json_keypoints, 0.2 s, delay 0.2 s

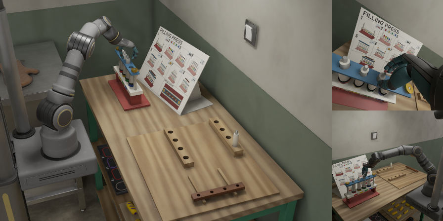R 458 418 219, 4 23 -97, 97 -25 -2, 33, tips 13 16 105, 18 63 105, 4 62 105. Base. Camera -33 -1346 1085, 30 79 -54, 93 -36 0
{"arm": {"points": [453.1, 390.4, 335.5, 432.6, 425.2, 219.4, 484.2, 411.6, 218.5], "thumb": [12.7, 16.4, 104.8], "index": [17.9, 62.5, 105.4], "middle": [3.6, 62.3, 105.2]}, "base": [0.0, 0.0, 0.000]}

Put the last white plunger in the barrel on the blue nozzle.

{"arm": {"points": [478.6, 325.7, 360.2, 461.8, 363.3, 244.3, 513.0, 346.3, 244.0], "thumb": [12.8, 16.2, 104.9], "index": [17.9, 62.4, 105.4], "middle": [3.7, 62.2, 105.1]}, "base": [0.1, -0.2, 0.000]}
